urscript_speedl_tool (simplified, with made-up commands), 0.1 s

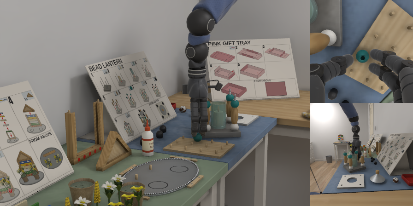R 137 484 1693, 1 100 0, 4 0 -100, 30, tips 0 -27 176, 15 26 178, -15 26 178. Base. Camera 538, 0 23 97, 100 2 0

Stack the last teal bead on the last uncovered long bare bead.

speedl(in_tool([-0.005, -0.003, 0.053, 0.00, 0.00, 0.00]), a=5)
rq_move(205)
set_thumb([0.000, 0.000, 0.000])
set_index([0.000, 0.000, 0.000])
set_middle([0.000, 0.000, 0.000])
set_base([0.000, 0.000, 0.00])
